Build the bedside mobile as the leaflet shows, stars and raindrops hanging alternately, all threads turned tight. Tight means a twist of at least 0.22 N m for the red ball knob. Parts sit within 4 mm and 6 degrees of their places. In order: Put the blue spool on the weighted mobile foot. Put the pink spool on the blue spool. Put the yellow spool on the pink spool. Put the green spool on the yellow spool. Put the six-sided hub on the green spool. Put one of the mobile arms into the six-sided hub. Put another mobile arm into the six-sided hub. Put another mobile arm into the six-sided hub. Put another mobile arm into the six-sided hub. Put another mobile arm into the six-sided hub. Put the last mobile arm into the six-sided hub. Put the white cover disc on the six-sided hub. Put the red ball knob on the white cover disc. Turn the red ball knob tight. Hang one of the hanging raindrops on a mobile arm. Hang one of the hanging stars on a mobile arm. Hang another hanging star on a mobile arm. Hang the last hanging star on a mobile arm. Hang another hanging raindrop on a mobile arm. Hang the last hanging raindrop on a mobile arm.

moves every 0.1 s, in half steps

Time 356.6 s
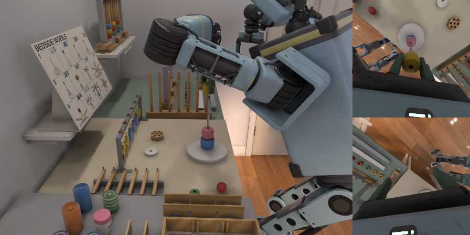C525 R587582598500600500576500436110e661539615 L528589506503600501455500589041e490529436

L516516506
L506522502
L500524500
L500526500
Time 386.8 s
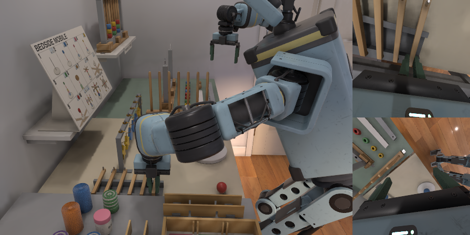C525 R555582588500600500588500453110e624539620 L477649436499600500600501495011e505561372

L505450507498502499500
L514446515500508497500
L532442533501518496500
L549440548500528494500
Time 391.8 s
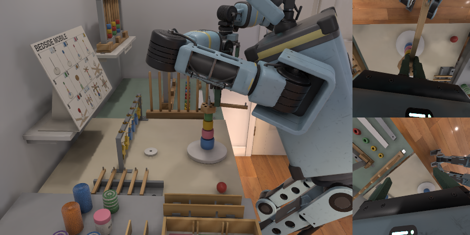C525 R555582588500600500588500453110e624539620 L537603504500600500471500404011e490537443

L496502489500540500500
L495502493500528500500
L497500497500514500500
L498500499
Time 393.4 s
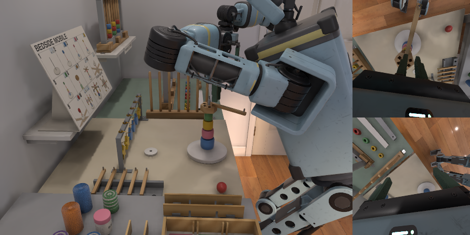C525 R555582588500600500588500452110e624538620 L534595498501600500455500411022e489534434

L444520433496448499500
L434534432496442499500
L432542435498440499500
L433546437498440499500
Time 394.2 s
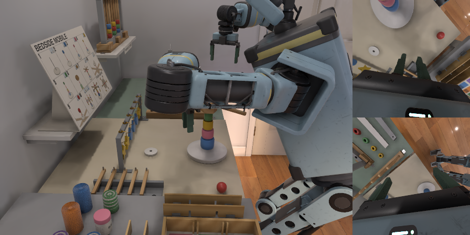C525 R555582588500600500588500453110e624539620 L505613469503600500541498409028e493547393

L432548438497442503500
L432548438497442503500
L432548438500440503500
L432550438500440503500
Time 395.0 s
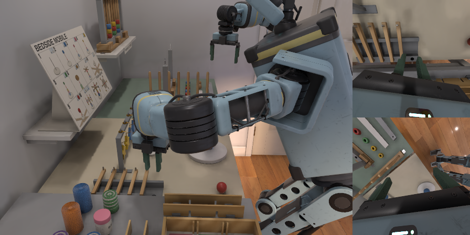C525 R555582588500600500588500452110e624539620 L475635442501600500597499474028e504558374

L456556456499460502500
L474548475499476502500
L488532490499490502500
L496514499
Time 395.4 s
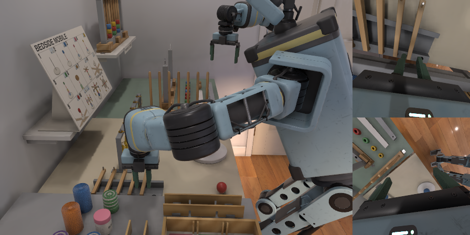C525 R555582588500600500588500452110e624539620 L468645435500600499600500495028e504561374

L500502500502500501500
hold
L500500500
L497506503
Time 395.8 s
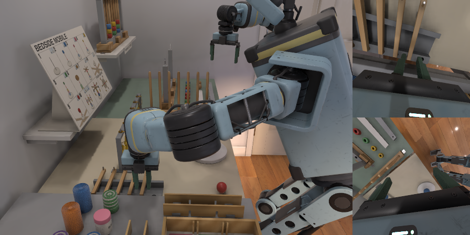C525 R555582588500600500588500453110e624539620 L468646435500600500600500496028e504561374

L495518506
L495526506
L497526503500502500500
L499518502500502500472
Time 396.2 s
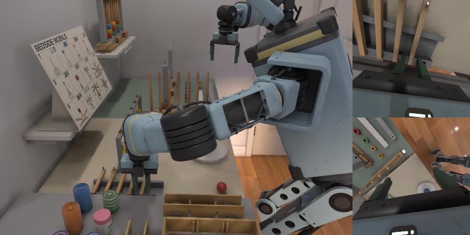C525 R555582588500600500588500452110e624539620 L467650436500600500600500495028e503563376

L500510500
L500504500
hold
hold
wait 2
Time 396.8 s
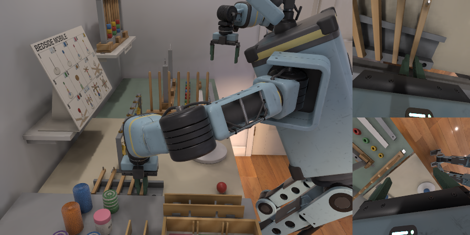C525 R555582588500600500588500453110e624539620 L467652437500600500600500495011e502563376

L500480500
L502458501
L506444508501502498500
L518440516501506498500
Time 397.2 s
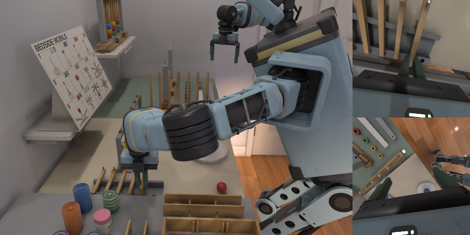C525 R555582588500600500588500453110e624539620 L468644437500600500600500494011e504561374

L535434533503516500500e504478495
L552430547504524498500e500478500
L562430557505528497500e495476506
L567434560507528495500
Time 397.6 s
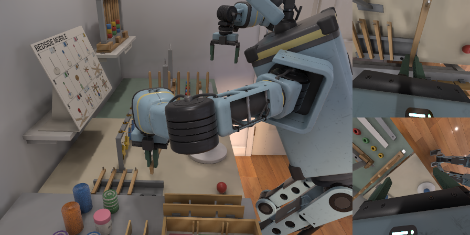C525 R555582588500600500588500453110e624539620 L478629447501600503598500478011e504556374

L568434562507528495500
L568436562504530495500
L568438562504530495500
L568438562505530494500
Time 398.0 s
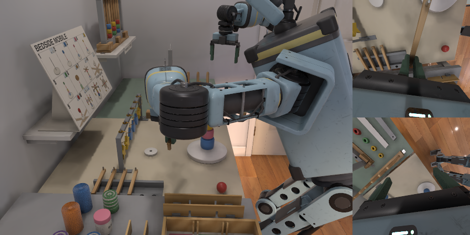C525 R555582588500600500588500452110e624539620 L494615460505600506590498457011e500552380

L570440563507530495500e477464548
L570442563505530494500
L571444564504528495500
L571448567503526497500
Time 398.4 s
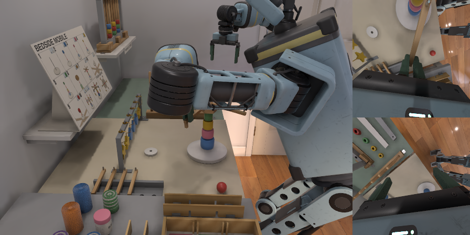C525 R555582588500600500588500452110e624539620 L507603472509599508580497440011e494544393

L570456569500526500500
L570462572497524500500e484452610
L571466574496524502500e491450617
L571472577496524505500
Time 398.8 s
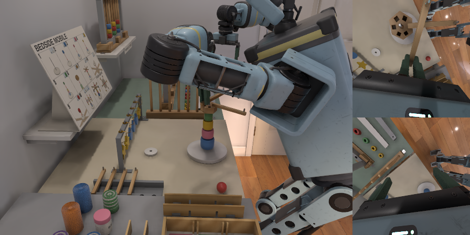C525 R555582588500600500588500452110e624538620 L525593490510599503565496424011e490533416

L567480579498524506500
L558488577499522507500
L533502566499520510500
L507516553499516510500
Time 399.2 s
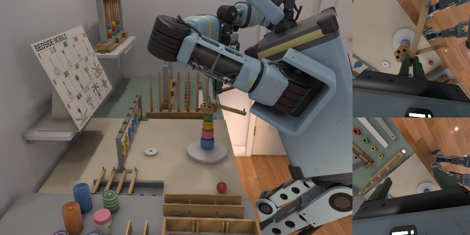C525 R555582588500600500588500453110e624538620 L537590506504600500551498414011e493528441

L494526534502512507500
L491528516502506504500
L495518506
hold
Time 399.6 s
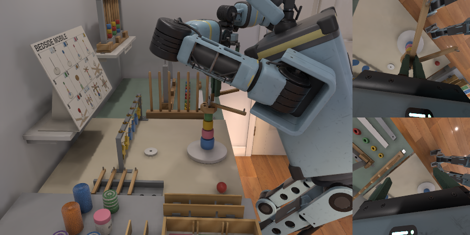C525 R555582588500600500588500453110e624538620 L535595511500600500546500411011e493530447

hold
hold
L503506497499498502500
L507512495499496502500
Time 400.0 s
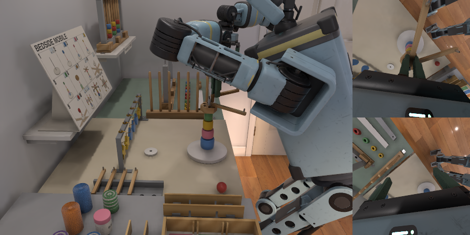C525 R555582588500600500588500453110e624538620 L536596511500600499547500412011e493530447

L507516498
L503518500500498500500
L500520500500500500500
L500520497500506500500
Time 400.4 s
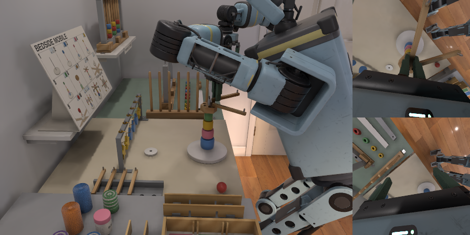C525 R555582588500600500588500452110e624538620 L537600511499600499547500412011e493531449

L502516494501518498500
L504512493501532498500e497506495
L505508488500542500500
L505504485500550500500
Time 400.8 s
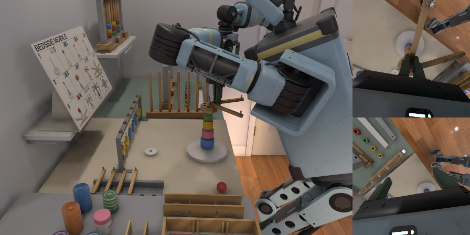C525 R555582588500600500588500452110e624539620 L537603508500600500523500403011e492533448

L503502484500554500500
L502502483500554500500
L499502483500552500500
L499500483498552499500
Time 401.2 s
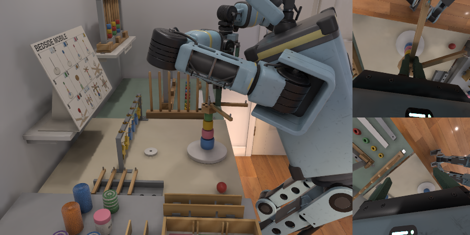C525 R555582588500600500588500452110e624539620 L537603505499600500482500402011e490536445

L496500483498552499500
L495502485500550500500
L496502489500540500500
L497500492498530499500
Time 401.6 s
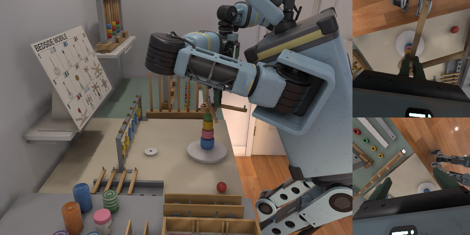C525 R555582588500600500588500452110e624539620 L536603502499600500450500413011e489538442

L498500496498516499500
hold
hold
hold
L500500500500500500510
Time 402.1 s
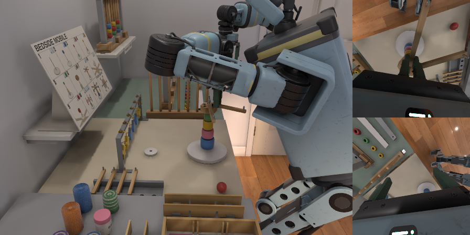C525 R555582588500600500588500452110e624539620 L536603502500600500446500416011e489539442

L500500500500500500508e501492498
hold
hold
L500498500
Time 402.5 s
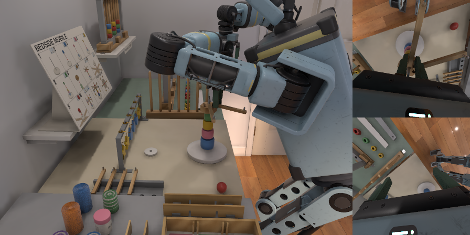C525 R555582588500600500588500452110e624539620 L536603502500600500446500416019e489538441

L500480500
L498460496500498500500
L492458482500490500500
L479470466500480497509
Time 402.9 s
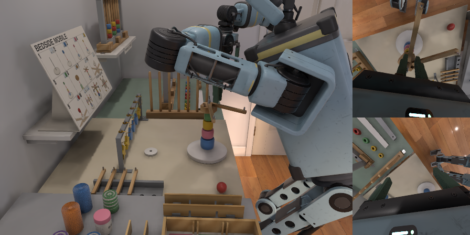C525 R555582588500600500588500453110e624539620 L536596500499600500449500414019e490535438

L455486448500464497500
L434500435501452498500
L426516433500444500500
L423530436500442500500e505526396
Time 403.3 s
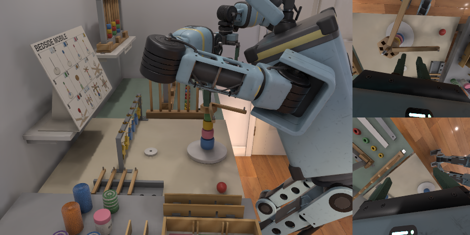C525 R555582588500600500588500453110e624539620 L523596487501600501481501402028e489537417

L422540440500442500500e512526404
L422546440499442502500
L423552439499442502500
L423554439499442502500
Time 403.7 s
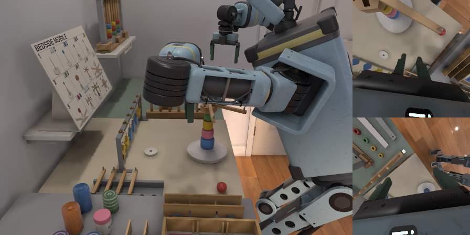C525 R555582588500600500588500452110e624539620 L506606474501600501525501403028e492545397

L425552440499442502500
L425552440499442502500
L424552442499444502500
L424552442500444500500e524522457
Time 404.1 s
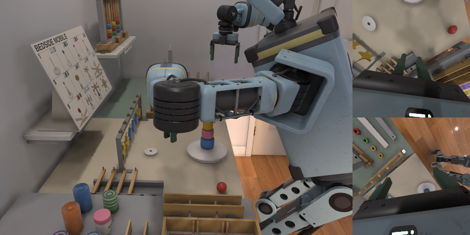C525 R555582588500600500588500453110e624539620 L489617461500600501564501424028e497553384

L426554441500442500500e520518467
L426554441499442502500e515518476
L426556441499444502500
L428556443500444500500
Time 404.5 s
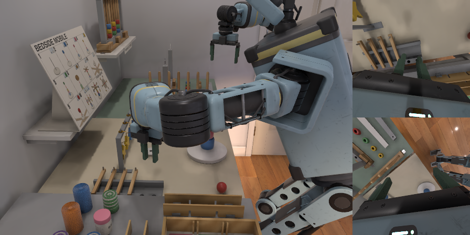C525 R555582588500600500588500453110e624539620 L472630448500600500591500458028e501557378

L429558444499446502500
L437560451499452502500
L458556466500468500500
L478546483500482500500
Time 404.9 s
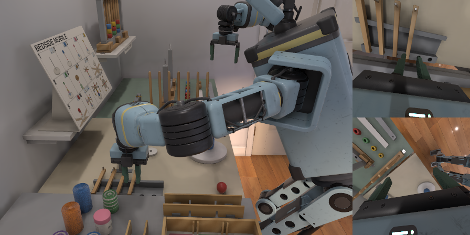C525 R555582588500600500588500452110e624539620 L459642437500600500600500492028e501561377

L491524495
L498506499
hold
L500500500
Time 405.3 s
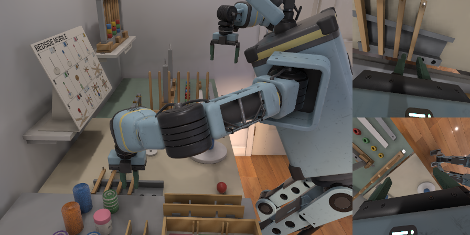C525 R555582588500600500588500452110e624539620 L458646436500600500600500495028e501562378

L499502502
L497512503
L496524505
L496526505
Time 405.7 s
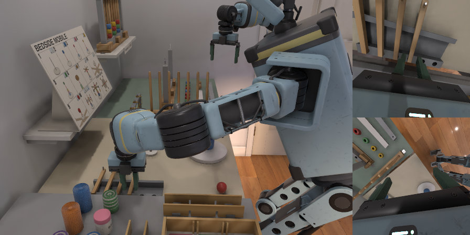C525 R555582588500600500588500453110e624539620 L458647437500600500600500495028e500563379

L497522503499502502472e491500513
L500514500
L500506500500500500500
hold
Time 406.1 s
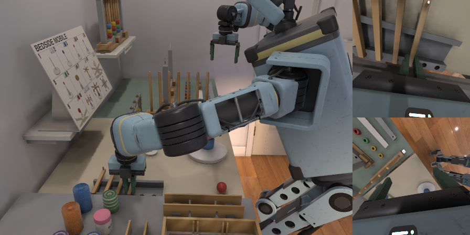C525 R555582588500600500588500453110e624539620 L457651437500600500600500494011e499563381

hold
hold
hold
L500482500
L502460501
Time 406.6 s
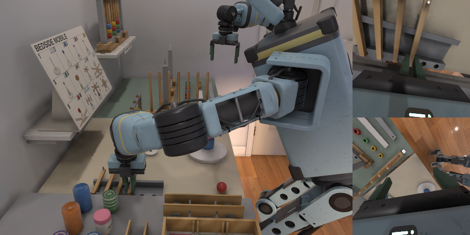C525 R555582588500600500588500453110e624539620 L457649437500600500600500495011e499563381

L506446505500502500500
L516442512501506498500
L535436530504514498500
L551432545504520498500
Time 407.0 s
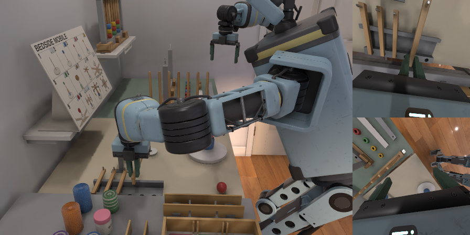C525 R555582588500600500588500452110e624539620 L463635442500600501599500487011e501560378

L563432552504522498500
L569436555505524497500
L569438555505526494500e492476512
L568438556505526494500e490472515
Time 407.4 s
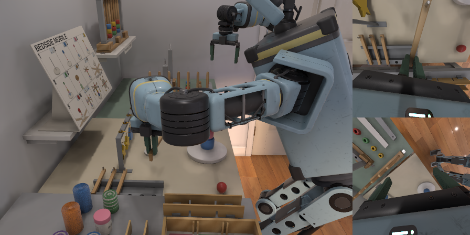C525 R555582588500600500588500453110e624539620 L476623452502600504596499471011e501555378

L569438557505526497500e486474525
L571440556505528497500
L571440556505528494500
L571442556505526494500
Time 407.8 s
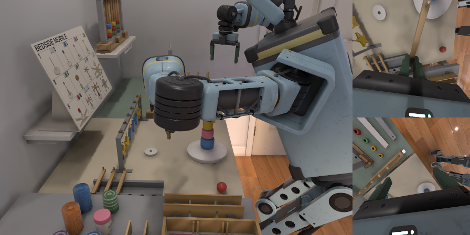C525 R555582588500600500588500452110e624539620 L493607466507599507586498450011e498550384

L572442557504526495500
L573444556501528496500e479460558
L575450557500528497500
L575456560498528499500
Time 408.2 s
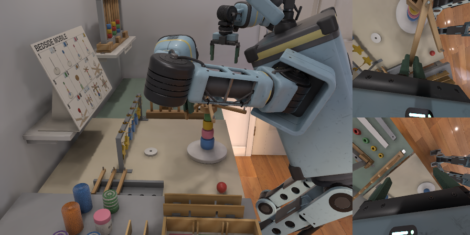C525 R555582588500600500588500453110e624539620 L510596479510599506574496433011e493542397

L575462563497526500500
L574466567497524503500
L576474568497522503500e496456608
L574482570497520503500
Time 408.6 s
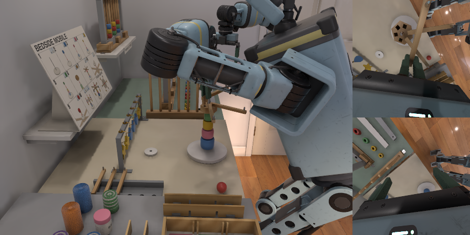C525 R555582588500600500588500453110e624539620 L527589493509600501561496420011e490533419

L569494570497518503500
L559504570499518504500
L534514561501518508500
L509522550502516510500
